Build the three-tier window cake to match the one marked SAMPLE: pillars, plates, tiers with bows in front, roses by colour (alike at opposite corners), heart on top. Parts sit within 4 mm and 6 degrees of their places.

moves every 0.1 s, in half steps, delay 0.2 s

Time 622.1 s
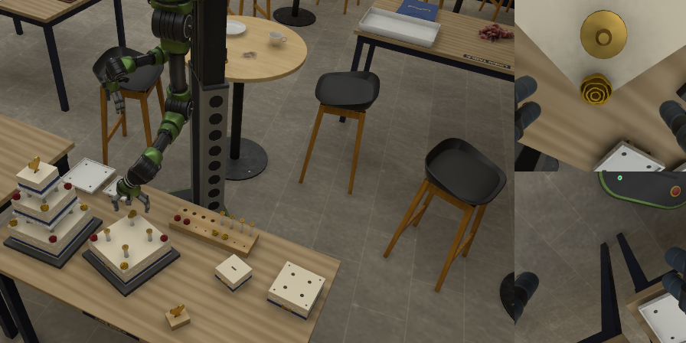C541 R352842739499600499566500425118t500431646i512568647m488566647e418783792 L399858594500600508400501491115t500567646i512434647m488437647e441788674

R484574369495458502500i500501500 L403518591499520502500
R484576369495458502500 L396518591499522502500
R483576371495458502500 L391518588499524504500
R485578374495460502500 L388520585499526504500
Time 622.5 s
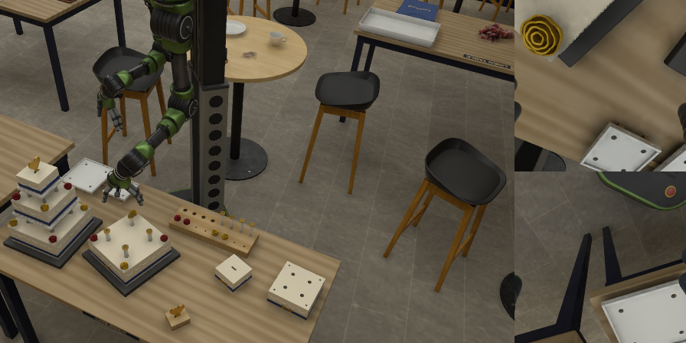C541 R349853719498600497581500441126t500426645i512573646m488573646e407787782 L385860607502600506400501501126t500574646i512427647m488427647e445788676

R486578387494464504500 L384520584499526504500
R487574405496470505500 L383520581499526504500
R493564435497480503500 L380520576500526504500
R497552464 L379520573501528503500
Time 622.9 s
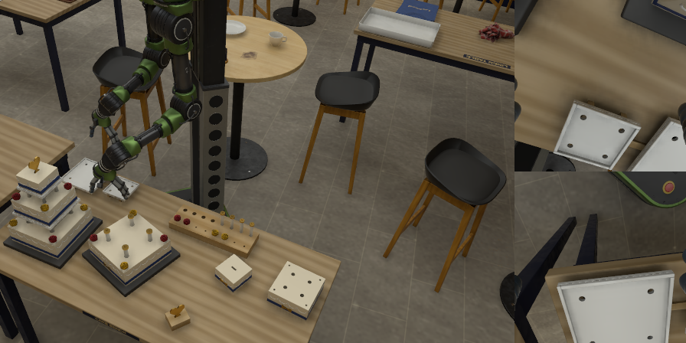C541 R346866699498600495591500460126t500426645i512573647m488573646e399789769 L368863620502600505401501515126t500574646i512427647m488427647e446788671

R499534485 L374520569501528503500
R501516496497498501500 L373520567502528501500
L373520562504528501500
L376520559504528501500
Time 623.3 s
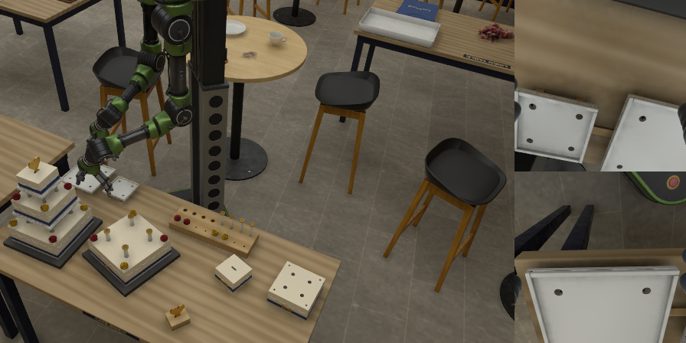C541 R345874693497600494594501466126t500426645i512573647m488573646e397789764 L348866631502600504404501529126t500574646i512427647m488427647e436789663

L385522552504526501500
L404522544504522501500
L435524530
L463526518502508501500
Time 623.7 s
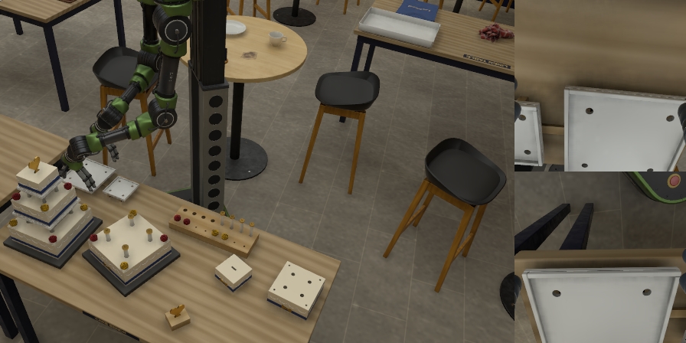C541 R345874693497600493594501466126t500426645i512573647m488573646e397789765 L329870640503600505410501543126t500574646i512427647m488427647e418787657

L486520508
hold
hold
hold
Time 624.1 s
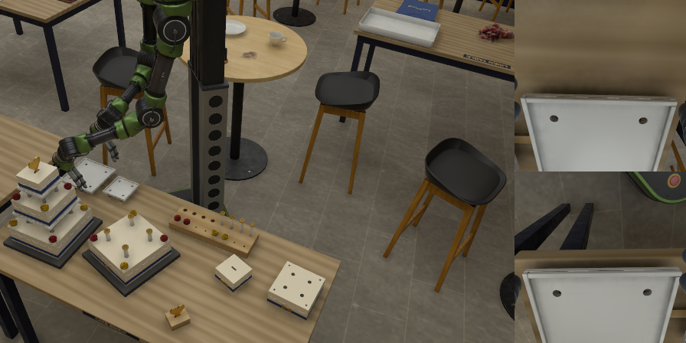C541 R345874693497600493594501466126t500426645i512573647m488573646e397789765 L323874643503600506412500548126t500574646i512427647m488427647e412785656

hold
R499508502 L503506499
R500516504501500498500 L505516498499500502500
R500532504 L505532498
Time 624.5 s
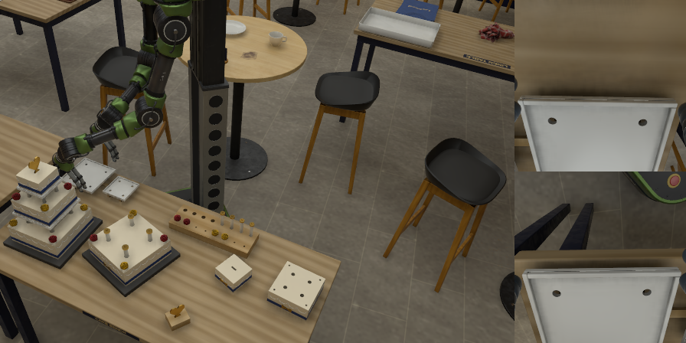C541 R345875693497600493594501466126t500426645i512573647m488573646e397789765 L323875643503600506412500548126t500574646i512427647m488427647e412785656

R501542503 L504544500
R501546503 L502548501
R502542501 L502546501
R500534500 L500536500
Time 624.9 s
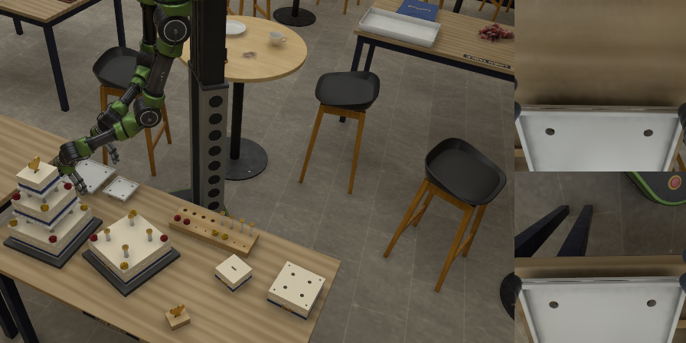C541 R345880693498600494594500466126t500426645i512573647m488573646e396789762 L323881643503600506412499548126t500574646i512427647m488427647e409784655

R502526501 L502528501
R501516503 L502516501
hold
hold
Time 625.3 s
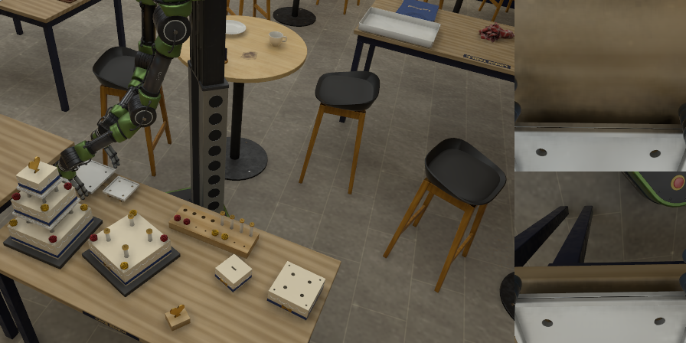C541 R345885693498600494594500466126t500426645i512573647m488573646e395789760 L323886643503600506412499548126t500574646i512427647m488427647e406783653

R502500501
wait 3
R500498496 L502498505
R497498492 L505498510
R496498488 L506498513
